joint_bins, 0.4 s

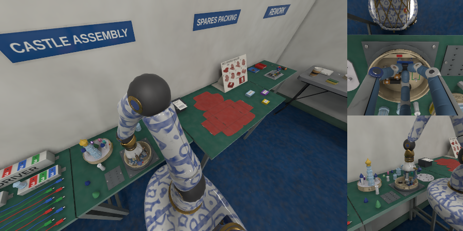R joints -7 21 16 133 -11 28 -29, 360 121 53, -2 0 -100, 49 87 -1, 7, tips 0 -15 146, 12 7 146, -4 3 142. Torso joints 515. Base. Camera 5 106 739, 56 -39 -73, -57 -82 0

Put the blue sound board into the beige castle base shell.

134 146 131 115 132 141 116 0 129 129 127 126 127 127 129 127 128 128 128 128 128
